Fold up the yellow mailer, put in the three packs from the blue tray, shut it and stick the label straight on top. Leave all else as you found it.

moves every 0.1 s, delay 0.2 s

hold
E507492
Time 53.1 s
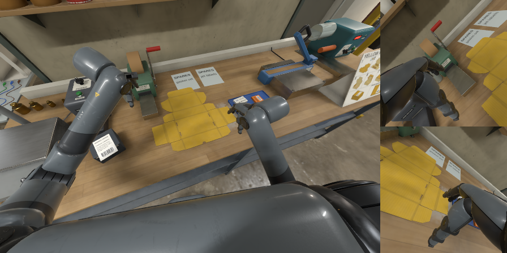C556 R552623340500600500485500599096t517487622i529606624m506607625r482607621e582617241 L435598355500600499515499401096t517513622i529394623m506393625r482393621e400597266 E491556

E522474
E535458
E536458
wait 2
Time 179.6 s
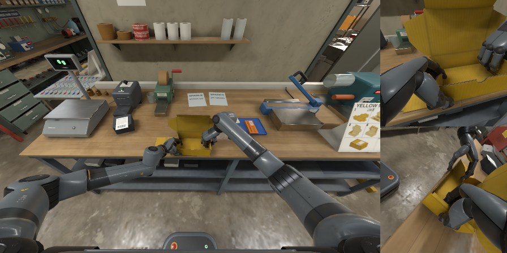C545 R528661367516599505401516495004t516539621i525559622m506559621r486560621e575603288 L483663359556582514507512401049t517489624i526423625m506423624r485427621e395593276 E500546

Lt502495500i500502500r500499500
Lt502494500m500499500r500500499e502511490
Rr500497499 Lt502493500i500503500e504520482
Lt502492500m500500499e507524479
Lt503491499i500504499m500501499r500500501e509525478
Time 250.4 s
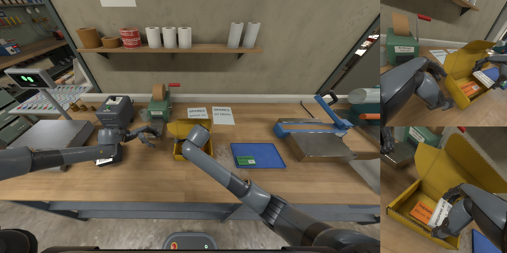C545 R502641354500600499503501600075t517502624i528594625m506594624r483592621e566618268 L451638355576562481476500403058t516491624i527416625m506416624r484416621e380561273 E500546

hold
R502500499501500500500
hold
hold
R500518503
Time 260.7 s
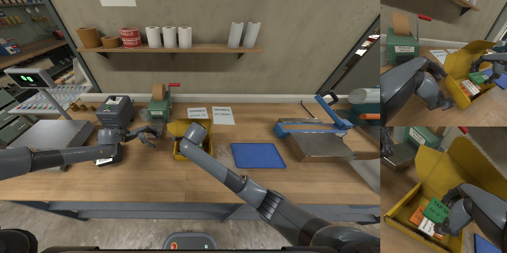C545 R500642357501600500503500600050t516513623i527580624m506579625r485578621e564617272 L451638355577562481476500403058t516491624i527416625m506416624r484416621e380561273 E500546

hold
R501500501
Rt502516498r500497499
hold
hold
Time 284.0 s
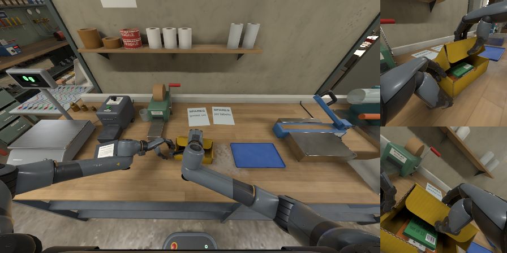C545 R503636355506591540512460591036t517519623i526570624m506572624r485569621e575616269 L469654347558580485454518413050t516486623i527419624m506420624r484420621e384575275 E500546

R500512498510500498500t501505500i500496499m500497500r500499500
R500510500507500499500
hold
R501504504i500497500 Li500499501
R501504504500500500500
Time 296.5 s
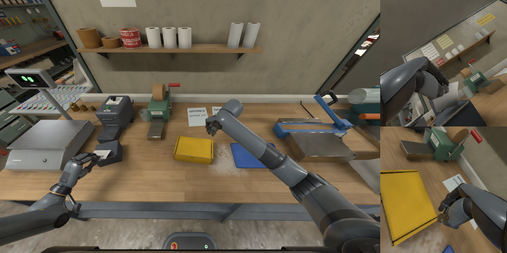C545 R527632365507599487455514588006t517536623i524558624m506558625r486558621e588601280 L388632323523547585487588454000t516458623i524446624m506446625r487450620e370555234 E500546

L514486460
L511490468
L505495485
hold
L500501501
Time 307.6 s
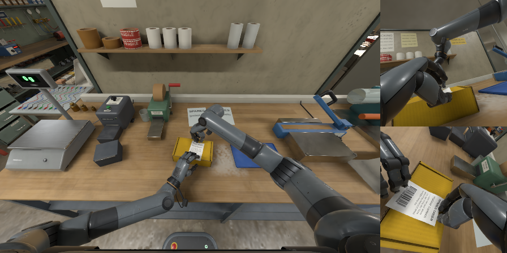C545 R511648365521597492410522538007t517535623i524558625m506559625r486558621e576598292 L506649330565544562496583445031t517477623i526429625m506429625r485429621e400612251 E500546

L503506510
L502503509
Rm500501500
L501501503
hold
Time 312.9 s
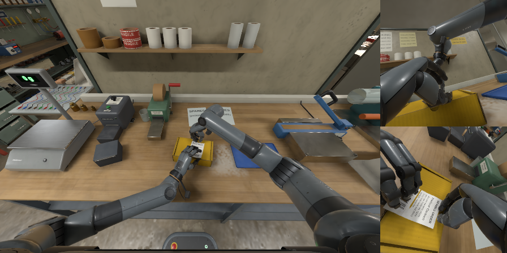C545 R510648366519598492410521538007t517535624i525558625m506558624r486558621e576598291 L508645336565544562496583444032t517478623i526429625m506429625r485429621e403612254 E500546

hold
hold
L501500500
hold
L500501501
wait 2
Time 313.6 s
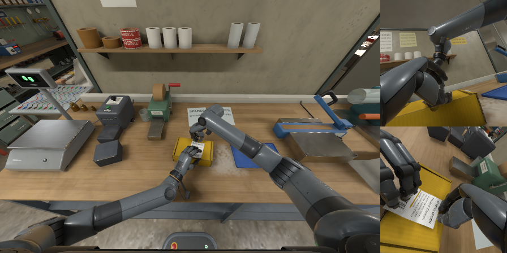C545 R510648366519598492410520538006t517535624i524558625m506558624r486558621e576598291 L508645336565544562496583444032t517478623i526429625m506429625r485429621e403612253 E500546

L501499504
L500498507
L499498508
L497499508
L495500507
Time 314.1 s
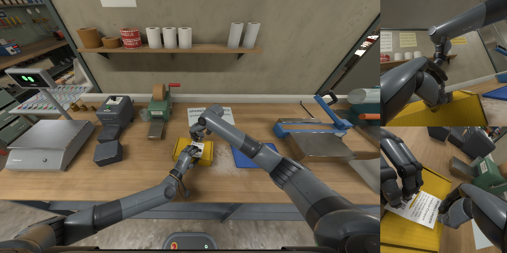C545 R510648366519598492410520538006t517535624i524558625m506558624r486558621e576598291 L508644337565544562496583444032t517478623i526429625m506429625r485429621e403612254 E500546

L494500506
Ri500506501 L493500505
L493501504
L495501503
hold
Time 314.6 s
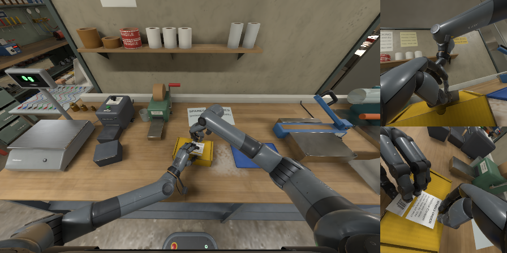C545 R510648366519598492410520538006t517535624i524558625m506558624r486558621e576598291 L505644340565544562496583444032t517478623i526429625m506429625r485429621e401611255 E500546

hold
hold
Ri500505502 L501502503t500496500i500504500m500505500r500505500
L500504505
L500505505t500496500i500504500m500505500r500505500
L500505504t500497500i500504500m500505500r500505500
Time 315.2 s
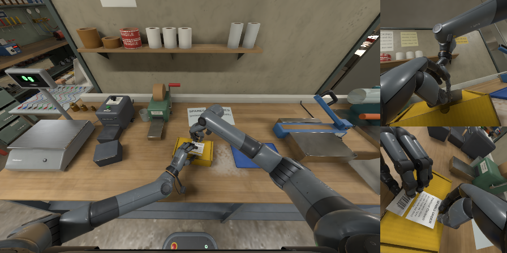C545 R510648366519598492410521538007t517535624i525559624m506558624r486558621e576598291 L503644341565544562496583444031t517477623i526430625m506430625r485429621e400610255 E500546

L500504502t500497500i500504500m500505500r500505500
L500504501t500497500i500504500m500505500r500505500
L501504500t500497500i500505500m500505500r500506500
L501503499t500496500i500505500m500505500r500505500
L500503499t500496500i500505500m500505500r500506500
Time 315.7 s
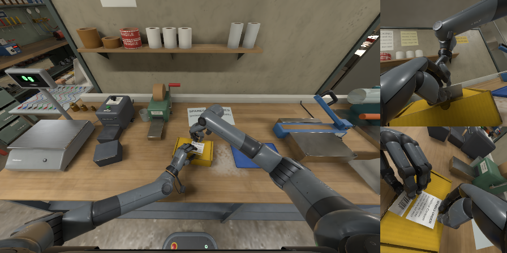C545 R510648366519598492410521538007t517535624i525558625m506558624r486558621e576598291 L503646342565544562496583444018t517472623i525437625m506438625r486438621e401611255 E500546

L500503500t500496500i500505500m500506500r501506500
L500504500t500496500i500505500m500506500r501506500
L501503500t500496500i500505500
L501502500t500496500i500505500
Lt500496500
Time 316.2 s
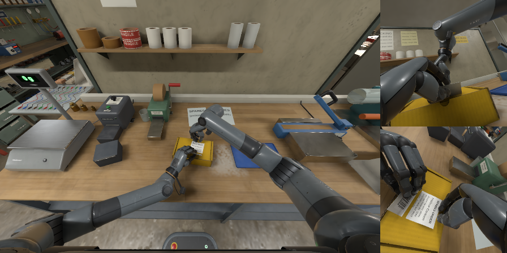C545 R510648366519598492410521538006t517535624i524558625m506558624r486558621e576598291 L503647341565544562496583444005t517467623i524444625m506446625r487446621e401611255 E500546

Lt500496500
Lt500498500
Ri500505501 Lt501495499i500504499m500502499r500504500
Lt501491496i499507497m500504498
R505508498 Lt501487495i499509496m500505497
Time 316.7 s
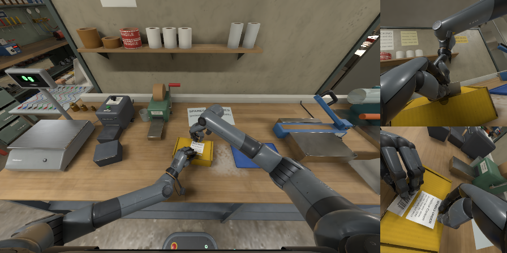C545 R510648366519598492410521538006t517535624i524558625m506558624r486558621e576598291 L503648340565544562496583444000t517463624i524447625m506448625r487448621e401611255 E500546

R506493495498502497500 Lm500504498r500504498
R507478492497503496500 Lt501486496i499507498
R504478496i500499500
R500490498500501499500i500496499 Lt502487496
L500499500i499508497r500502499
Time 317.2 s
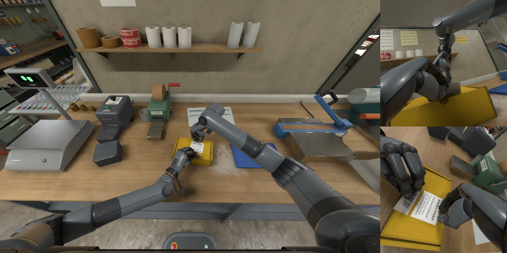C545 R511644363522597490411524540009t517535624i525563626m506558624r486558621e577597290 L503648340565544561496583444000t517462623i524449625m506450624r487451622e401611254 E500546

Ri500497499 L500497502
L500496502
Ri500499500 L500496502
L501496501
R500500500 L501496501
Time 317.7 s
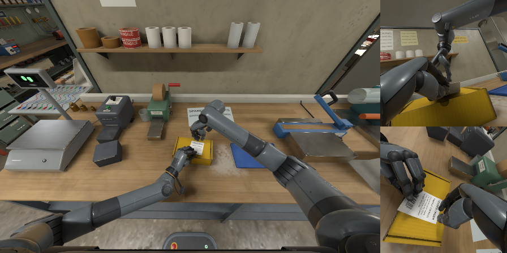C545 R512641363523597489412525541007t517535623i525558624m506558624r486558621e578596291 L503646340565544562496583444000t517462623i524450625m506449624r487453620e401611254 E500546

L500497501
hold
L500500500
hold
hold
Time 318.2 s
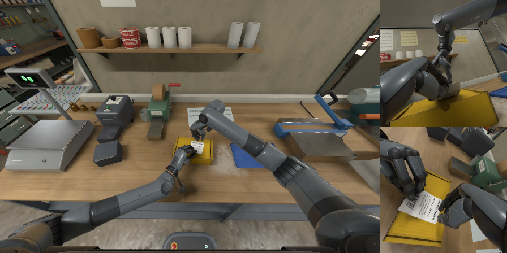C545 R512641363523597489412525541006t517535623i524558625m506558624r486558621e578596291 L503645341565544561496583444000t517462623i524450625m506449625r487453620e400611254 E500546

hold
L500500499
hold
L499499499
hold
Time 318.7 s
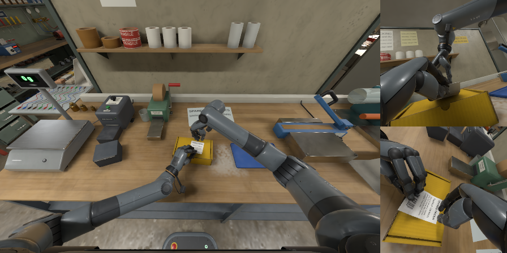C545 R512641363523597489412525541006t517535623i524558625m506558624r486558621e578596291 L503645341565544562496583444000t517462623i524450625m506449625r487453620e400611254 E500546

hold
hold
L501497502e499498504
L502493504
L502491506
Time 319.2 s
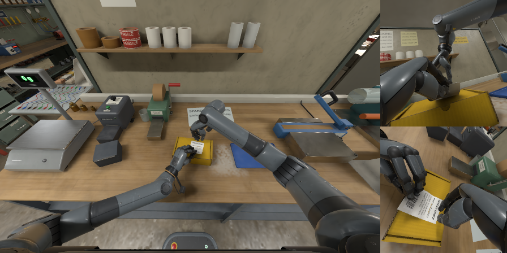C545 R512641363522597489412525541006t517535623i524558625m506558624r486558621e578596291 L503645341565544562496583444000t517462623i524450625m506449625r487453620e400610254 E500546

L501492506
L501495503
hold
L500499499
hold
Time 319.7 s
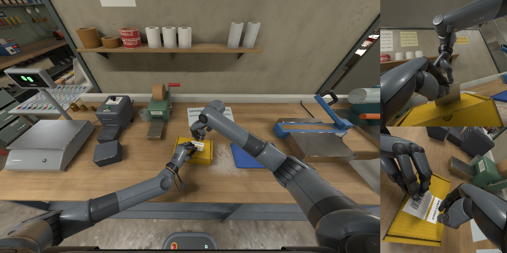C545 R512641363522597489412525541006t517535623i524558625m506558624r486558621e578596291 L503641343565544562496583444000t517462623i524450625m506449625r487453620e400610256 E500546

hold
L500500500
R509502495500499500500 L500500502498500501500t503483493i499509496m500506498r500501499
R525505487500498500500 L500498504494500501500t503481492i499510495m500506497
R532509484500498501500 L501497505492500502500i499511495m500507497
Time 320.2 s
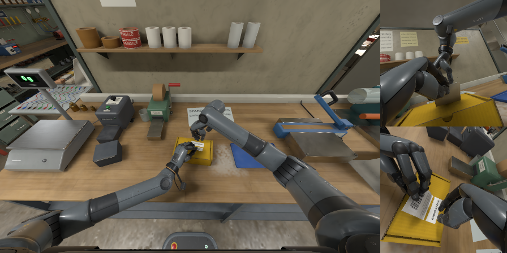C545 R512641363523597489412525541006t517535623i524558625m506558624r486558621e578596291 L503641343565544562496583444000t517462623i524450625m506449625r487453620e400610256 E500546

R528512486500498501500 L502496504492500502500
R517513492 L502495504492500502500
R506512497 L501495505491500502500
R500512499 L500496505491500502500
R499511500 L500496505492500502500
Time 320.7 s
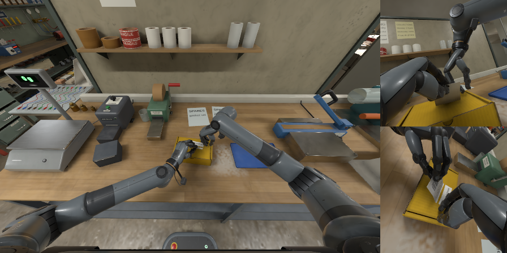C545 R524646357522597491411524538006t517535623i524558625m506558624r486558621e588599283 L504640345564554555494575434000t516461623i524450625m506449625r488454619e397606259 E500546

R501510499 L500497503494500502500e496488513
R503510499i500504501 L501499502496501501500
Ri500505502m500503502 L501500502
Ri501506502m500504502 L501500501
Ri501507503m500505503 L501499500
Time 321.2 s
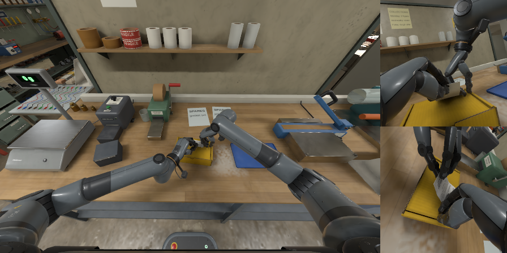C545 R524649358521597491410523538003t517535623i524554623m506555623r486558621e588600283 L504638347562562548492566425000t517461623i524450625m506449625r488454619e396600267 E500546

Ri501508503m500506503
Ri501509503 L501499501
Ri501510503m500507503 L500499501
Ri501511503 L500499501
Rm500507503
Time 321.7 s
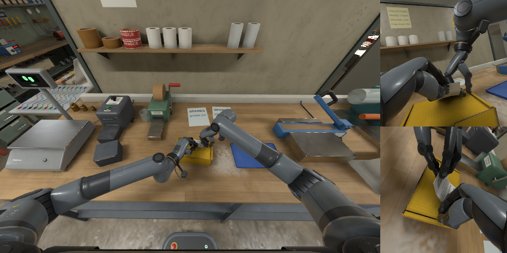C545 R524649358521597491410523538003t517535623i524554623m506556623r486558621e588600283 L504638347562562548492566425000t517461623i524450625m506449625r488454619e395599268 E500546

Ri501511503m500507503
Ri501512503m500507503 Lt503482493m500508496
Rm500507503
Ri501512503m500508503
Ri501513504
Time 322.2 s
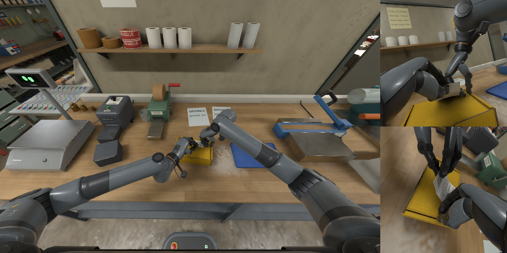C545 R524649358521597492410523538005t517535623i524556624m506557624r486558621e588600283 L504637346562562548492566425000t517461623i524450625m506449625r488454619e395599268 E500546

Rm500508504 L501501504
Ri501513504
Ri501514503
Ri501514503 L500502502
hold
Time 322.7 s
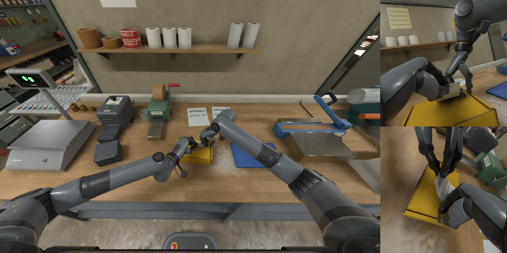C545 R524648358521597492410523538005t517535623i524556624m506558624r486558621e588600283 L504637347562562548492566425000t517461623i524450625m506449625r488454619e395599268 E500546

R501510499i501515503
R501501500
R501491500
R500482503m500505502 L500504500503499499500
R499477506i500498500m500497499 L499507497507497499500
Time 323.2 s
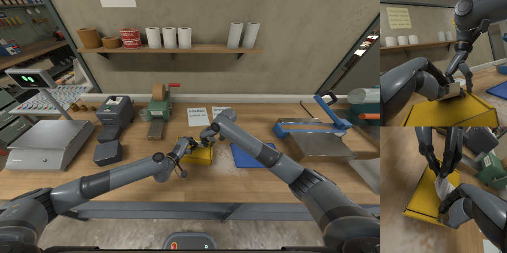C545 R524648357522597491411524538008t517535623i525560625m506560626r486558621e588599283 L504637347562562548492566425000t517461623i524450625m506449625r488454619e395599268 E500546

R493480509i499490498m500494497 L499509495509496498500
R486486512i499489497m500494497 L500509495509497498500e514524473
R482491514i499492498 L499510496508497498500
R480494514 L499510497508496498500
R487496509 L499510497509496499500
